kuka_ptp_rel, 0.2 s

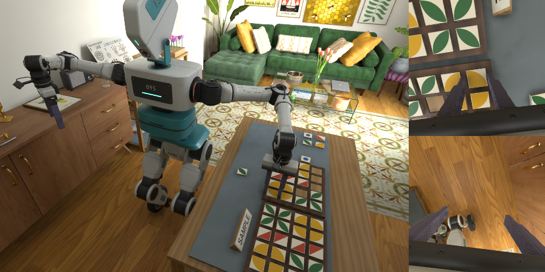R joints 126 81 -105 116 -76 106 -119, 350 -390 240, 0 0 -100, -42 -91 0, 128. L joints 96 126 -106 112 -98 81 -11, 169 590 49, 0 0 -100, 3 -100 0, 47. Torso joints 274. Base. Camera 951 597 818, -76 -32 -57, -40 91 2

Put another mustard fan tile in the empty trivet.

L: PTP_REL {A1 -0.75, A2 0.41, A3 4.29, A4 0.76, A5 1.72, A6 3.29, A7 -0.13}
